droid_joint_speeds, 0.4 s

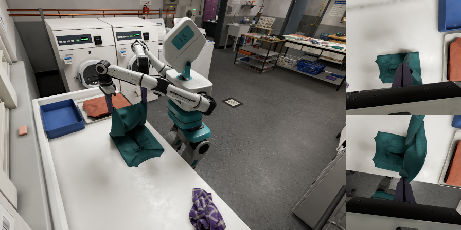R joints 135 19 -100 102 -47 88 69, 341 -34 1132, 0 0 -100, 15 -99 0, 3. L joints 118 -14 -115 23 -51 104 43, 561 -3 1132, 0 0 -100, 15 -99 0, 2. Torso joints 352. Base. Camera 692 932 1731, -42 -71 -57, -88 48 6

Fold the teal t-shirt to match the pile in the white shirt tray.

[-0.25, -0.11, 0.27, -0.06, -0.18, 0.13, 0.20, 0.99, 0.08, 0.27, 0.01, 0.48, 0.01, -0.16, 0.13, 0.99, -0.002, 0.000, 0.000, 0.000]
